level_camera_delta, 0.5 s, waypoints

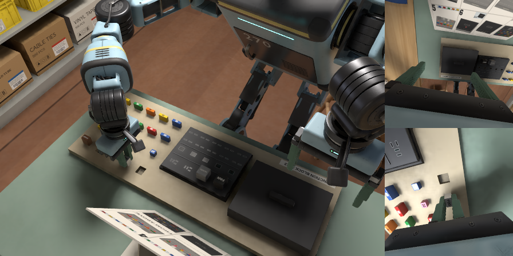R -204 781 555, 0 100 0, -52 0 -85, 15. L 210 534 327, 0 100 0, -79 0 62, 110. Camera 819, -2 76 64, 100 3 0

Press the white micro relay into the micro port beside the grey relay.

R500484500500500500485 L500500500500500500500
